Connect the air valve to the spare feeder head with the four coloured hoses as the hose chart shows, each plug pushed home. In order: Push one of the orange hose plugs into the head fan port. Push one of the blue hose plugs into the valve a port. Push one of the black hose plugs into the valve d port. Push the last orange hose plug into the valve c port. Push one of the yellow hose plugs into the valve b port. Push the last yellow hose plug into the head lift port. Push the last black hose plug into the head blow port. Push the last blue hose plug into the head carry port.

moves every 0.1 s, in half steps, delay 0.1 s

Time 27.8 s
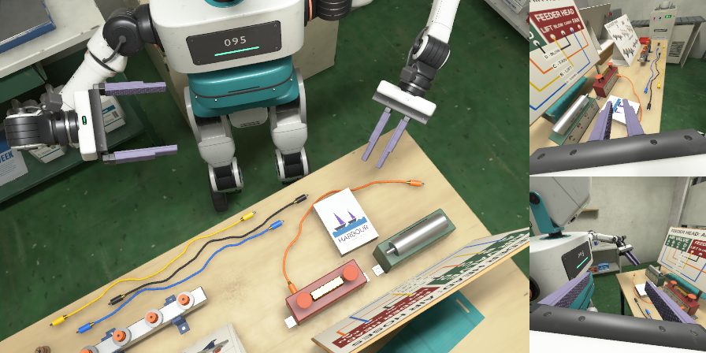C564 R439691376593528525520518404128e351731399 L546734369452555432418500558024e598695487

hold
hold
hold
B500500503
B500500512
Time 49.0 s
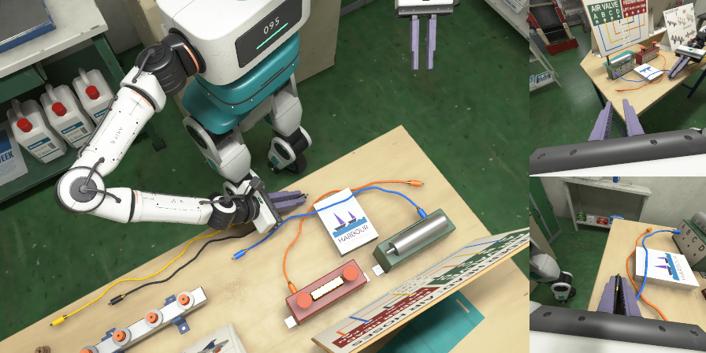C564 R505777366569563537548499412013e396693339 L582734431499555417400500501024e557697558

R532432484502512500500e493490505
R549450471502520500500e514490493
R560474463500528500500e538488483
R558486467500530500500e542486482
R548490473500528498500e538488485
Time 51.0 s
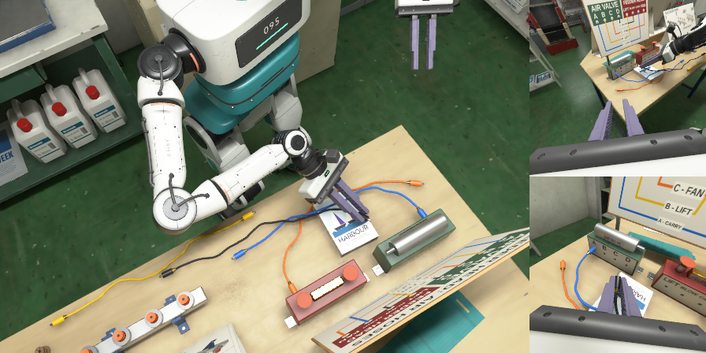C564 R544766346561563452437500422013e446713334 L582734432499555417400500501024e558697558

R522514480500538500500
R521518478500536500500e572506527
R518520479500532500500e565486521
R516516481498526500500e557480520
R509510487500518500500e536486513
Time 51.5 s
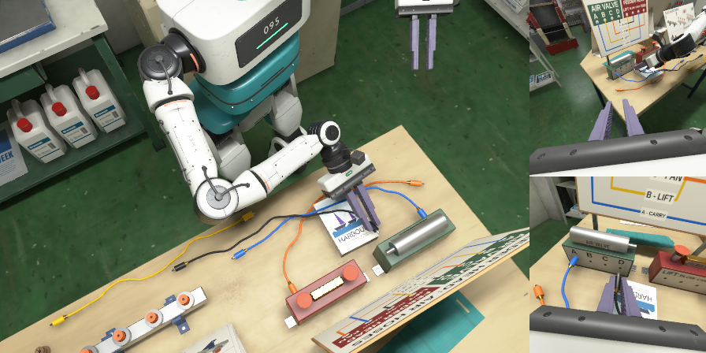C564 R550771340541563434415500447013e464714341 L583734432499555417400500501024e558697558

hold
hold
hold
hold
R500502498502500502500
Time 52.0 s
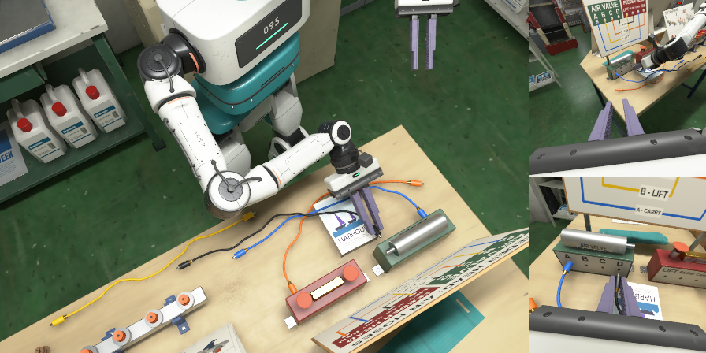C564 R550771339537563432412501452013e466713341 L582734432499555417400500501024e557697558

R503504496513500509500
R503504495524500513500
R503506495529500516500
R503504495529500516500
R501502496518500510500
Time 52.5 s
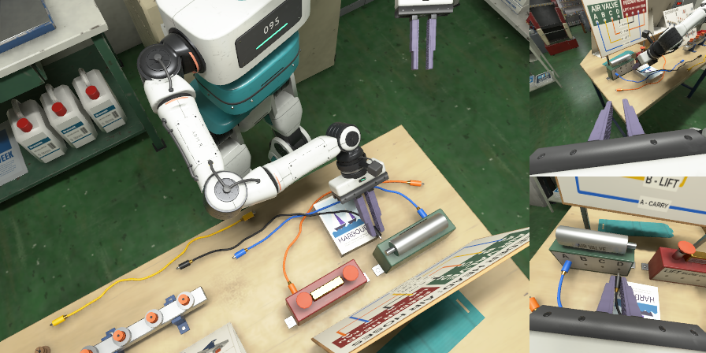C564 R551772338530578445412500452013e465710340 L582734432499555417400500501024e557697558

R500500498506500501500
hold
hold
R502498498
R503496495
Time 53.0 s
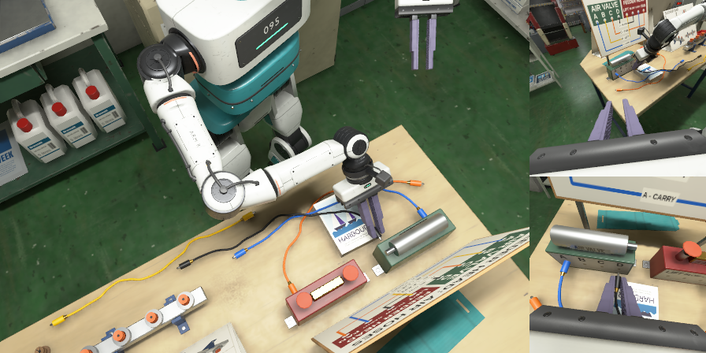C564 R551772338528582449412500452013e464710340 L582734432499555417400500501024e557697558

R504496493
R504498491
R506498489
R506498489
R506498489
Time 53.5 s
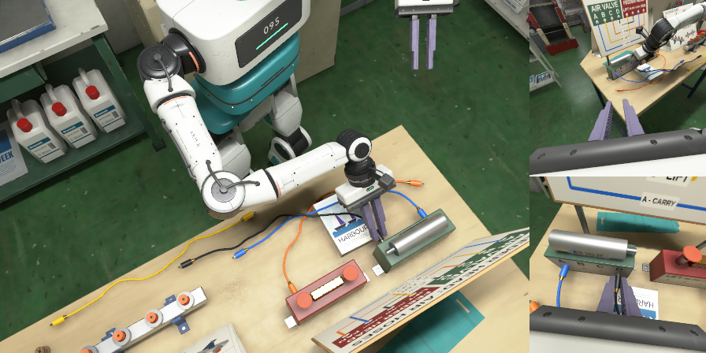C564 R552772336528582450412500452013e465709340 L582734432499555417400500501024e557697558

R507500487
R507500485
R510498482
R511498478
R513498476
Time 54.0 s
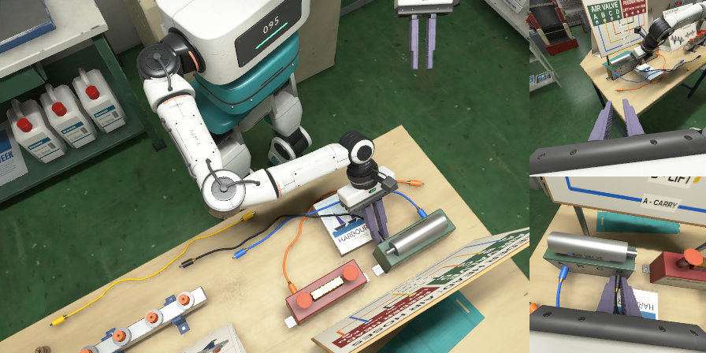C564 R553771335527583451412500452013e465709340 L582734432499555416400500501024e557697558

R514498472
R513498474
R514496470
R517496467
R502504498500500500500
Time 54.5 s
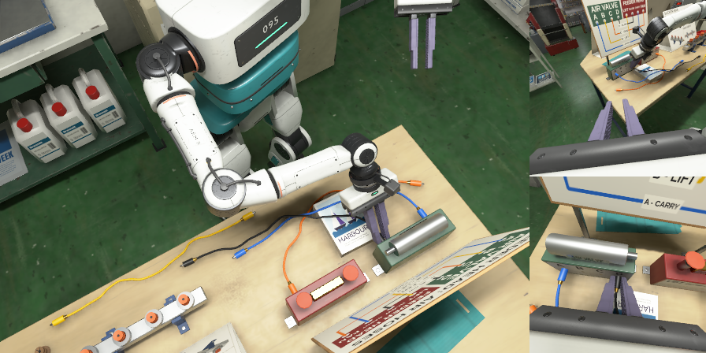C564 R553772334526584452412499452014e466709340 L582734432499555416400500501024e557697558

hold
hold
hold
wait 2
R500502500
R499502504
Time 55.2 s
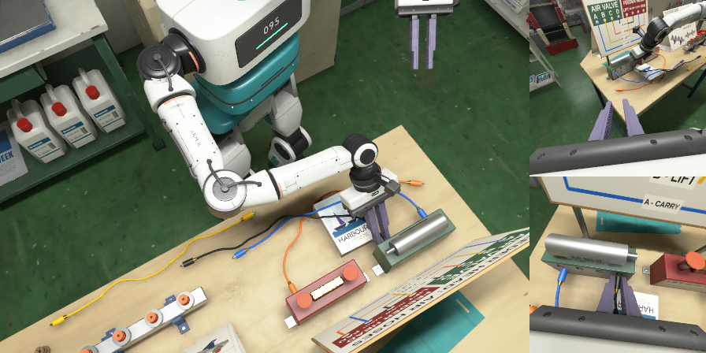C564 R553772334526584452412499452014e465709340 L582734432499555417400500501024e558697558

hold
hold
hold
R499502504502500500511
hold
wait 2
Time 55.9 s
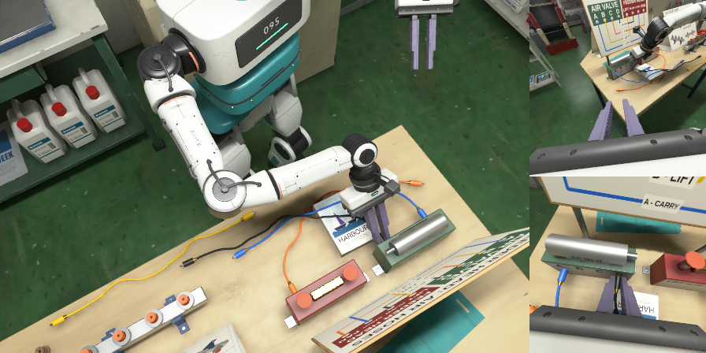C564 R553772334526584452412500452025e465709340 L582734432499555417400500501024e557697558

hold
hold
R497492505498498500500
R493478515498494498500
R492466529497486495500
R497464546493474493500
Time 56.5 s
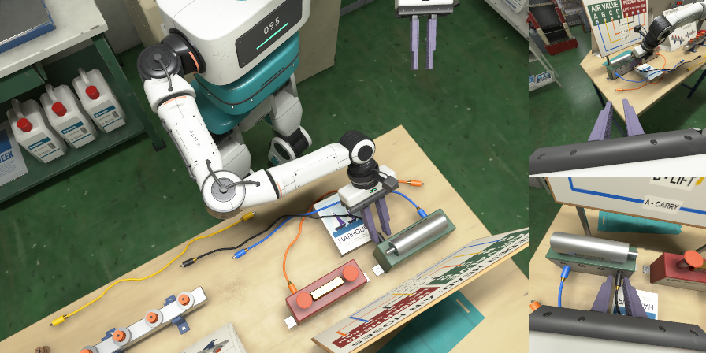C564 R552769336529583452414500449025e463708339 L583734432499555417400500501024e557697558

R504470560492468490500
R513482566492466490500
R520492565494466491500
R523498566494464489500
R523500566492464488500e498502500
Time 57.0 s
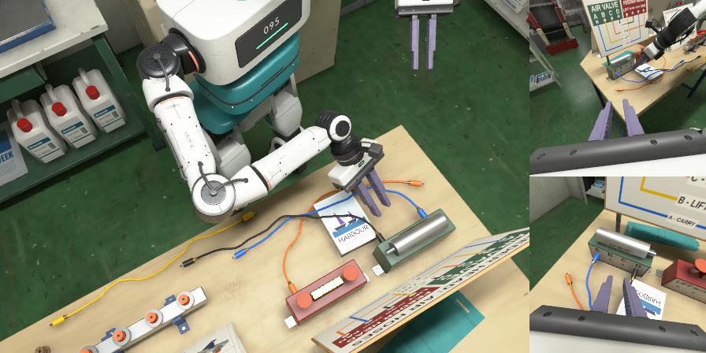C564 R555763354551576459434503425025e460708337 L583734432499555417400500501024e558697558

R523502568492464488500
R527502569492464488500
R525504566494466491500
R527510558494468491500
R529520549494468489500
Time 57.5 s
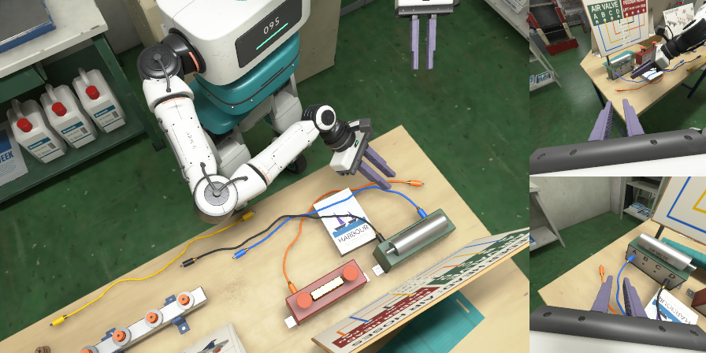C564 R562764372570567474463502407025e461711338 L582734432499555417400500501024e558697558

R524526533496474491500e499514504
R518524514497484495500
R512516502498492498500
hold
R498502500
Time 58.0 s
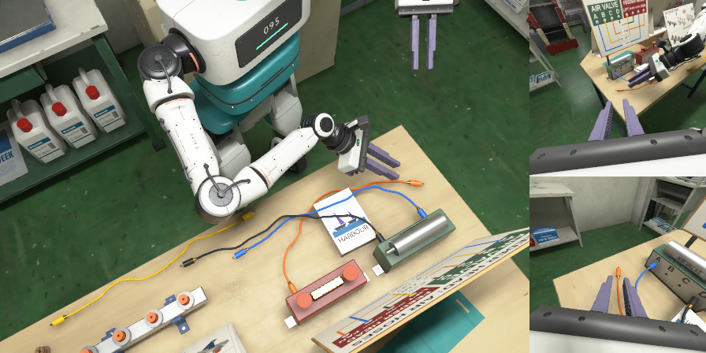C564 R567769378577562484480500402025e461713339 L582734431499555417400500501024e558697558

hold
hold
R513508495
R529516489
R541522490498500498500
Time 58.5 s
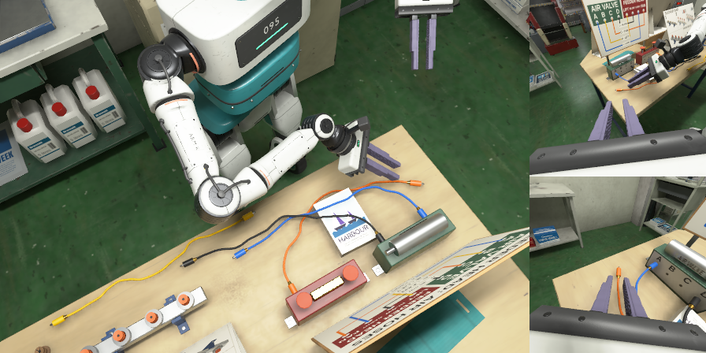C564 R569771377577562484480500402025e462714340 L582734432499555417400500501024e557697558

R546528487498502498500
R543530488
R536528491e522508515
R524524495
R513518496
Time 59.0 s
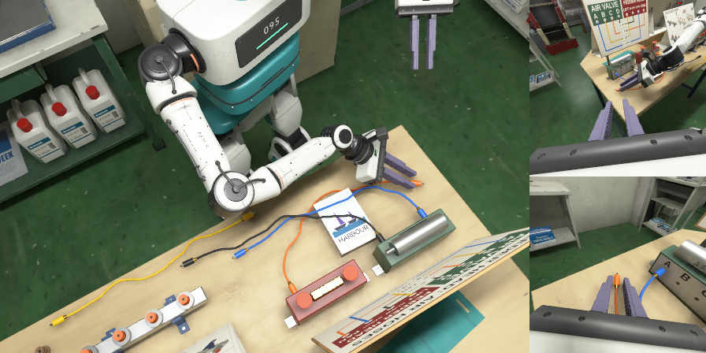C564 R580778374577561483479500402025e468718345 L583734432499555417400500501024e557697558

R506510499
R502504500
hold
hold
R500502500500500500476
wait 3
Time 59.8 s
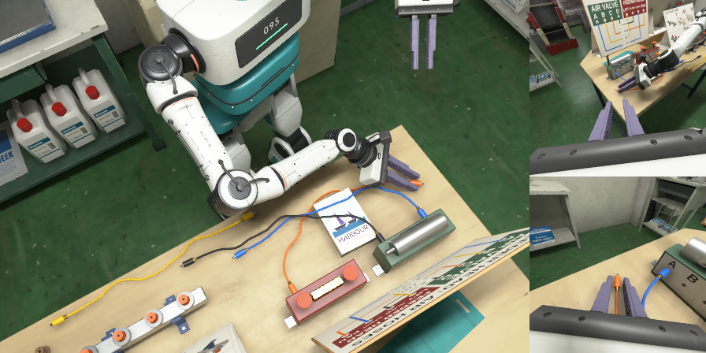C564 R581780374578561483479500402025e469719345 L582734432499555417400500501024e557697558

hold
R500502498
R500492498
R498476498
R496450499500504500500
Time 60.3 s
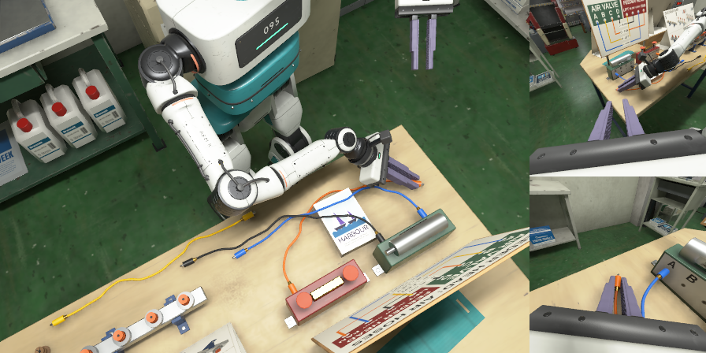C564 R581778374577561483479500402014e469718345 L583734431499555417400500501024e557697558

R489426496500510500500e502460488
R480424486500518500500e500458488
R469444471500528500500e501474494
R465462460500536500500
R464476458500538500500
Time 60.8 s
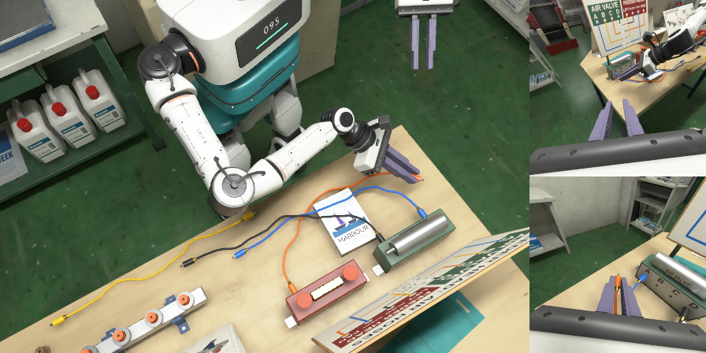C564 R574761368572561468459500409014e469710342 L582734431499555417400500501024e557697558

R463486460500538500500
R463496460498538500500
R463504460498538500500
R461512460500538502500e515492507
R464518458500538502500e521472506
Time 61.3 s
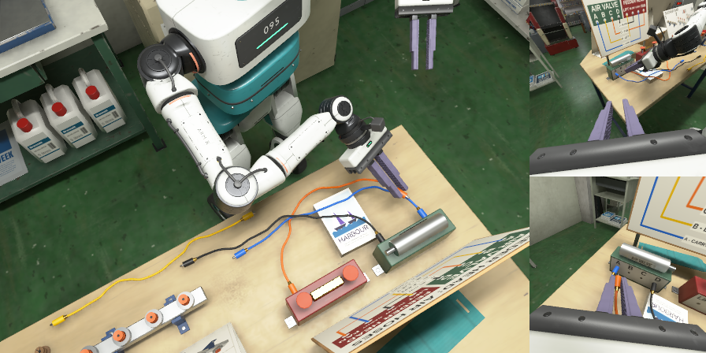C564 R564761357556561444429500429014e471711344 L582734431499555417400500501024e557697558

R468524455500538500500e525470509
R478530457500532500500e524474511
R490538457500524502500e522484513
R499538465500516502500e518492512
R503528476500510500500e513496509
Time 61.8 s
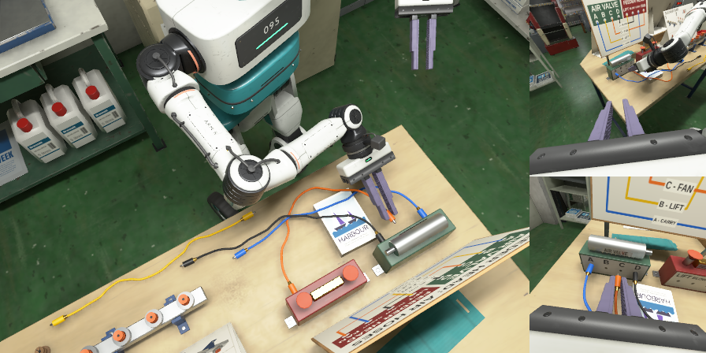C564 R559770345539561431413499451014e477706347 L582734432499555417400500501024e557697558

R505516487e504500503
hold
hold
hold
R500500498
R503500496
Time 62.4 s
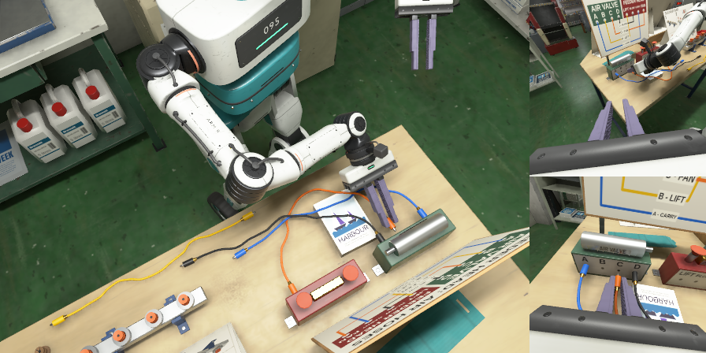C564 R560772344538561430412500452014e478706348 L582734432499555417400500501024e557697558

R503500496
R503498496
R503498495
R504500491
R506500489
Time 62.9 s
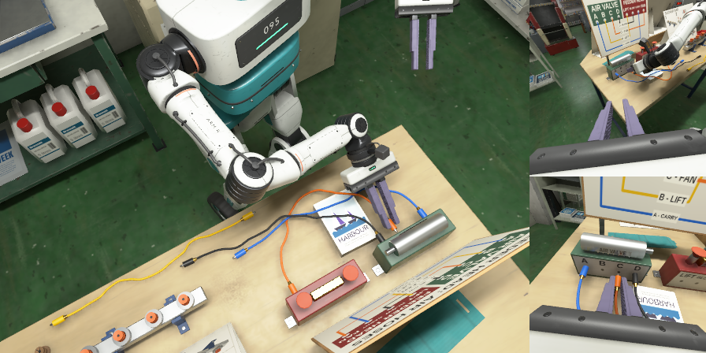C564 R561771342538561430412500452014e478706347 L582734432499555417400500501024e557697558

R506500489
R506498491
R506496489
R509496486
R509496484
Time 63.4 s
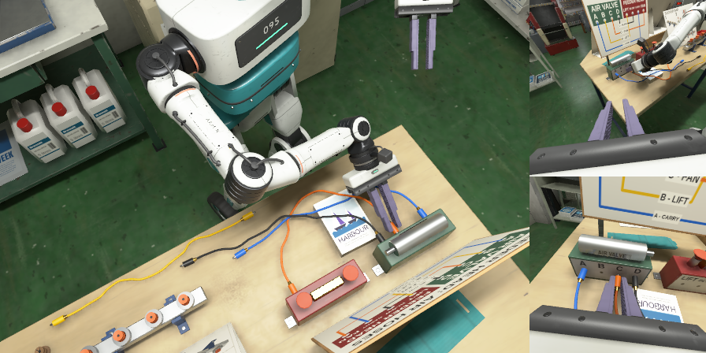C564 R561772341537562431412499452014e478705347 L582734432499555416400500501024e557697558

R512496480
R513496478
R513496474
R516496471
R513494474
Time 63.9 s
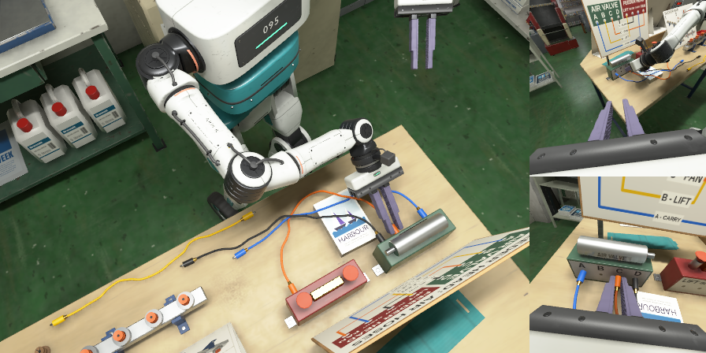C564 R562772339537563431412499452014e477705347 L582734432499555416400500501024e557697558

R517494469
R502504498500500500500
R503500496496500497500
hold
hold
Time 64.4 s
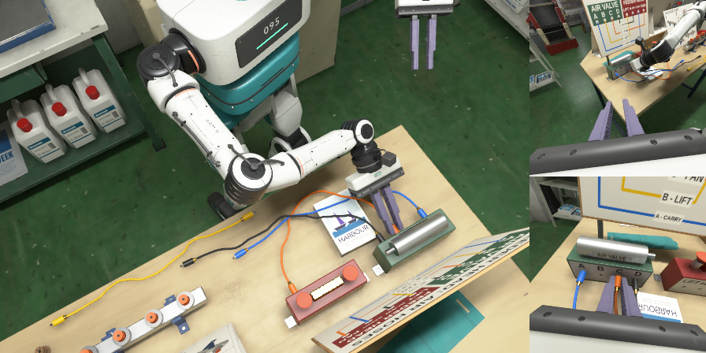C564 R562772339537562431412499452014e477706347 L583734431499555417400500501024e558697558

hold
hold
R500496498499502496500
R500496502
hold
R500496502498500500500
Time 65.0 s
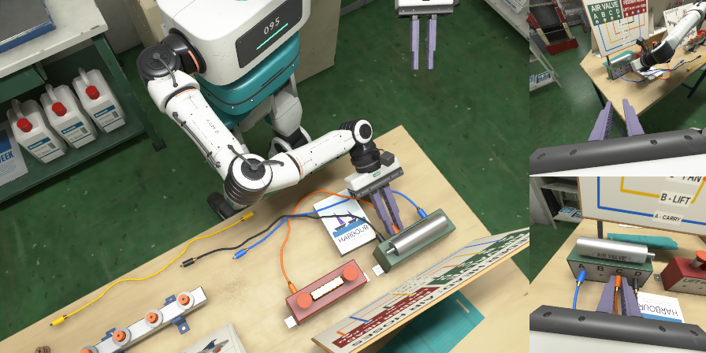C564 R562772339537562431412500453014e477706347 L583734431499555417400500501024e558697558

hold
hold
R500500500500500500500
hold
hold
hold
R500500500500500500511
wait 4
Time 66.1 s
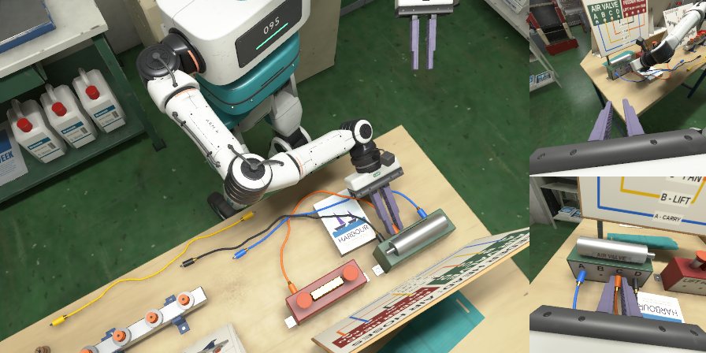C564 R562772339537562431412500452022e477706347 L582734432499555417400500501024e557697558

hold
R497494505498498500500
R491478514498494500500
R478464520500488500500
R454460523500478500500
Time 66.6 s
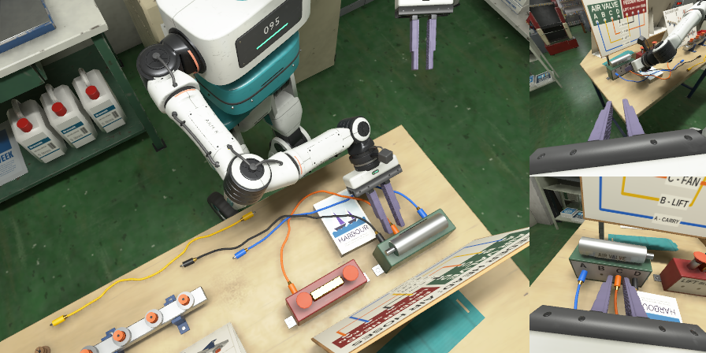C564 R561768341540561432414500449025e475703345 L583734432499555417400500501024e557697558

R433466519500470500500
R418480510500466500500
R411494505500464502500e379470451
R410500502500462502500
R418500502500466502500
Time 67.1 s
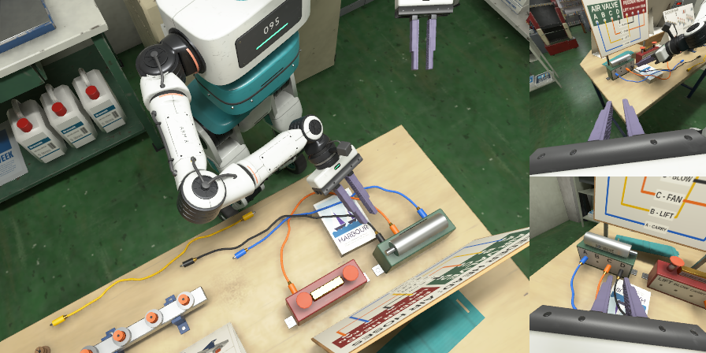C564 R540762345559561447433500425025e444696332 L582734431499555416400500502024e557697558

R440502504502474500500
R458502504502482500500e402536501
R465502503502484500500e391578513
R462502496500486500500e398570522
R450500494498482500500e395518526
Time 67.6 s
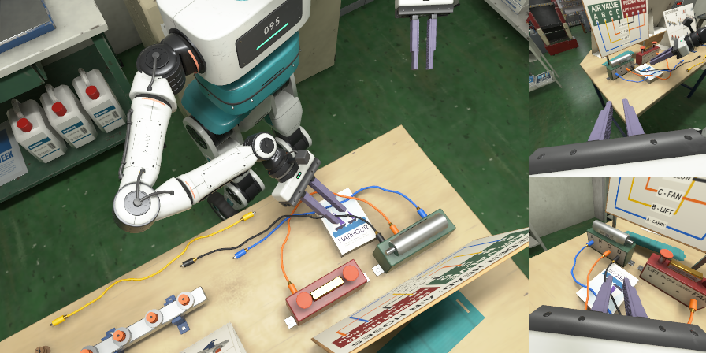C564 R526762346569562462451501413025e415706333 L583734432499555416400500502024e557697558

R431500498498470502500e370476539
R416502503500464502500e356456557
R411502505502464500500
R422500503502468500500
R443500501500474498500
